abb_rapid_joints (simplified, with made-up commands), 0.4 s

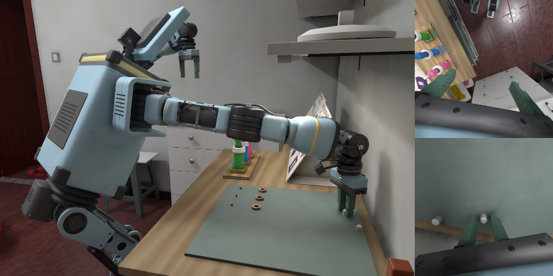R joints 109 70 -95 42 99 -77 -2, 460 -724 25, 0 0 -100, 45 89 0, 28. L joints 146 24 -76 84 113 -115 68, 484 120 403, 0 0 -100, 0 100 0, 110. Torso joints 360. Base. Camera -384 -1179 476, 58 78 -24, 80 -60 -3
T_ROB_R: MoveAbsJ [109.2,69.8,-95.4,41.9,99.4,-76.6,-2.1], v10, fine, tool0;
T_ROB_R: g_MoveTo 27.6;
T_ROB_L: MoveAbsJ [145.7,24.4,-76.5,84.2,112.6,-114.8,67.9], v10, fine, tool0;
T_ROB_L: g_MoveTo 110.0;
Set_torso [359.6];
Set_base [0.0,0.0,0.0];

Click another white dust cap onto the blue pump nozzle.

T_ROB_R: MoveAbsJ [109.2,69.9,-95.4,42.0,99.4,-76.6,-2.2], v10, fine, tool0;
T_ROB_R: g_MoveTo 0.0;
Set_base [0.0,0.1,0.0];
